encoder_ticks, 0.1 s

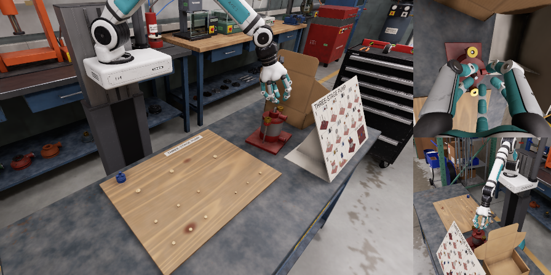R joints -37 40 89 0 26 80, 620 420 209, 33 24 -91, 71 -70 7, 36, tips 0 -26 147, 25 -8 146, 15 21 146, -15 21 147, -25 -8 147. Torso joints 786. Base. Camera 1030 -377 609, -59 56 -59, 68 73 1
1630,2505,3065,2050,2347,2960,36,0,-26,147,25,-8,146,15,21,146,-15,21,147,-25,-8,147,786,0,0,2048

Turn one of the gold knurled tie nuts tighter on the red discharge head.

1640,2482,3128,2047,2254,2704,37,0,-26,147,25,-8,147,15,21,146,-14,22,147,-25,-8,147,786,0,0,2048
